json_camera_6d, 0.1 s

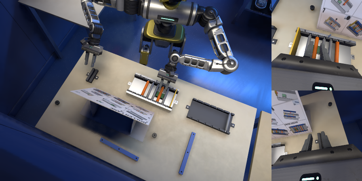R -276 -158 1130, -27 88 38, -93 -35 14, 30. L 158 -2 1138, -29 88 39, -92 -37 15, 23. Base. Camera 1979, 1 -40 -92
{"right": {"position": [-0.276, -0.158, 1.130], "rotation": [-0.259, 0.318, -0.912, -0.926, -0.350, 0.141], "gripper": 0.030}, "left": {"position": [0.158, -0.002, 1.138], "rotation": [-0.273, 0.311, -0.910, -0.918, -0.367, 0.150], "gripper": 0.023}, "base": [0.000, 0.000, 0.000]}

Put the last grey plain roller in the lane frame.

{"right": {"position": [-0.276, -0.158, 1.130], "rotation": [-0.259, 0.318, -0.912, -0.926, -0.350, 0.140], "gripper": 0.030}, "left": {"position": [0.207, 0.016, 1.128], "rotation": [-0.273, 0.312, -0.910, -0.918, -0.366, 0.150], "gripper": 0.026}, "base": [0.000, 0.000, 0.000]}
